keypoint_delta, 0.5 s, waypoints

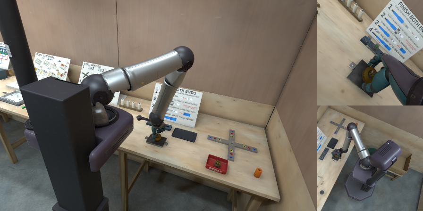R 30 742 912, -1 100 -2, 20 2 98, 58, tips 15 10 124, 24 83 125, 6 83 125, -10 40 66, -21 39 60. Base. Camera 786, 3 50 87, 100 -7 0

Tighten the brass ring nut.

R507498497574501525431498481t500500500m500500500r500500500l500500500 B500500500
